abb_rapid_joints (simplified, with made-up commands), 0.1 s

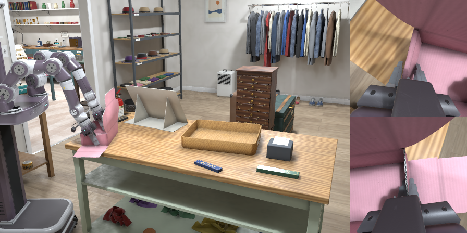R joints -11 38 39 89 23 -13 -14, 509 -124 801, 44 -1 -90, 2 -100 2, 7. L joints -14 30 50 77 -58 9 70, 505 111 819, 34 6 -94, 2 -100 -6, 33. Torso joints 707. Base. Camera 1037 -1930 1514, -3 95 -30, 100 3 -2
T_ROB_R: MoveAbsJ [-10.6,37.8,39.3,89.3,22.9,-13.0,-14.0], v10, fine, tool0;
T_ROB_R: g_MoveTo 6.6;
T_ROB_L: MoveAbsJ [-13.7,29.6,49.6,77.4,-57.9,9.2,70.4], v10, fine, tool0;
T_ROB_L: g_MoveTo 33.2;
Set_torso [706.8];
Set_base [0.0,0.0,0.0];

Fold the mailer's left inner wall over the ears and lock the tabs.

T_ROB_R: MoveAbsJ [-10.4,37.5,41.3,87.2,19.0,-12.0,-10.6], v100, fine, tool0;
T_ROB_R: g_MoveTo 0.0;
T_ROB_L: MoveAbsJ [-13.8,18.9,72.9,60.8,-71.7,12.4,82.9], v1000, fine, tool0;
T_ROB_L: g_MoveTo 22.7;
Set_base [0.1,0.1,0.0];
